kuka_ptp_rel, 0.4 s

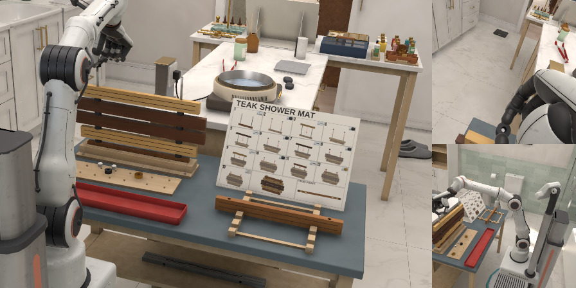R joints -11 14 69 -9 71 -4, 696 211 329, -6 33 -94, 100 1 -6, 7, tips 25 46 154, 26 84 157, 9 64 89, -15 61 79, -31 59 72. Torso joints 284. Base. Camera -881 -625 856, 88 23 -41, 28 -96 7

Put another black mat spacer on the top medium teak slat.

PTP_REL {A1 -0.06, A2 -0.36, A3 1.86, A4 0.73, A5 -1.82, A6 0.35}
GRIP(0.0)
